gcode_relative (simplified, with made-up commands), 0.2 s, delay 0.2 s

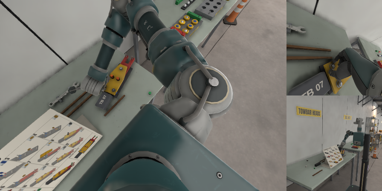R 463 -102 64, -1 -1 -100, 83 -56 -1, 14, tips 15 26 125, 15 67 126, 7 43 74, -10 40 66, -21 39 59. Base. Head -49 69. Camera 90 -44 640, 23 -27 -93, -76 -65 0

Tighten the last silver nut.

G91 G1 X0.2 Y-1.3 Z-0.5 A-0.1 B-0.3 C23.2 S13.7
